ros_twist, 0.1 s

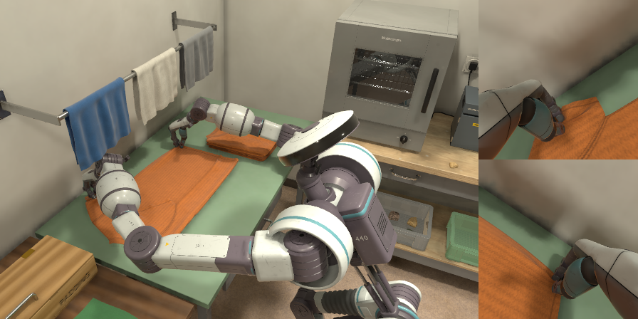R 968 -420 822, 3 0 -100, 100 5 3, 0, tips 21 46 154, 30 66 156, 6 65 155. L 1040 72 822, 3 0 -100, -100 -2 -3, 1, tips 22 -46 154, 30 -68 155, 6 -67 155. Base. Camera -87 980 1938, 37 -73 -57, -89 -46 1

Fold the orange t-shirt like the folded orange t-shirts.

right_twist: {linear: {x: -0.007, y: 0.002, z: 0.003}, angular: {x: 0.00, y: 0.00, z: 0.00}}
right_gripper: {position: 0.000}
right_thumb: {thumb_x: 0.011, thumb_y: 0.090, thumb_z: -0.036}
right_index: {index_x: -0.004, index_y: -0.059, index_z: -0.022}
right_middle: {middle_x: 0.004, middle_y: -0.022, middle_z: -0.020}
left_twist: {linear: {x: -0.007, y: -0.001, z: 0.000}, angular: {x: 0.00, y: 0.00, z: 0.00}}
left_gripper: {position: 0.000}
left_thumb: {thumb_x: 0.000, thumb_y: -0.018, thumb_z: 0.001}
left_index: {index_x: 0.000, index_y: 0.022, index_z: -0.003}
left_middle: {middle_x: 0.000, middle_y: 0.015, middle_z: 0.000}
cmd_vel: {linear: {x: 0.000, y: 0.000}, angular: {z: 0.00}}
